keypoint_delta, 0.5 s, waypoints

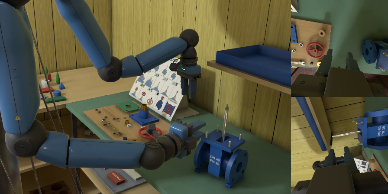R 179 471 934, 69 0 72, 0 100 0, 25. L 185 479 1268, 6 100 1, 52 -3 -85, 37. Base. Camera 1497, 1 37 93, 100 -2 0

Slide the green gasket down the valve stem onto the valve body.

R500500500 L436571649498503479472500518
